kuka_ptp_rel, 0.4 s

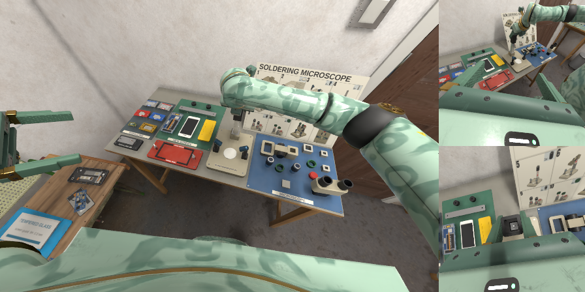R joints 84 11 -85 88 73 -108 -60, 600 -23 948, 61 -11 -79, -17 -98 0, 33. L joints -27 39 68 141 -89 92 -68, 301 331 1097, 60 -70 -38, -78 -62 -10, 110. Torso joints 305. Base. Camera 150 8 1329, 56 6 -82, 11 -99 0

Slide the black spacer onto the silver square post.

R: PTP_REL {A1 -3.65, A2 -0.44, A3 -2.39, A4 -2.30, A5 -6.18, A6 4.74, A7 -0.31}
R: GRIP(23.4)
L: PTP_REL {A1 0.01, A2 0.01, A3 0.01, A4 0.04, A5 -0.01, A6 -0.01, A7 0.05}
